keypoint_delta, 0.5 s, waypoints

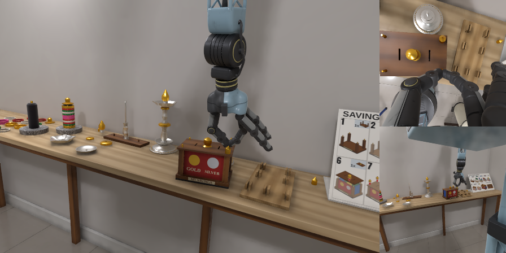R 134 207 708, 17 94 28, 96 -9 -28, 0, tips 0 -10 175, 30 114 166, 0 5 176, -30 116 165. Base. Camera 363, 1 23 97, 100 -6 0

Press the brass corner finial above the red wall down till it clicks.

R501523503498502494498502494t500503499i500503498m500495499r500504497 B500500500
